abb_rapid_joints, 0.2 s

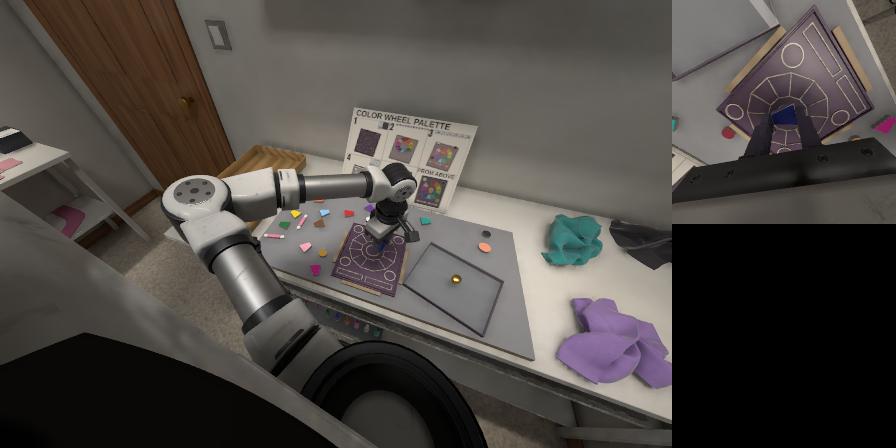R joints -75 99 93 123 84 82 64, 635 95 840, 1 0 -100, -93 37 -1, 32. Torso joints 572. Base. Camera 239 36 1360, 59 30 -75, 46 -89 0
MoveAbsJ [-75.3,99.3,93.1,123.4,84.3,81.6,64.5], vmax, fine, tool0;
g_MoveTo 32.0;
Set_torso [571.5];
Set_base [0.0,0.0,0.0];

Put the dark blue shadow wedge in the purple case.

MoveAbsJ [-81.8,98.6,94.7,126.5,85.7,80.9,69.1], vmax, fine, tool0;
g_MoveTo 26.2;
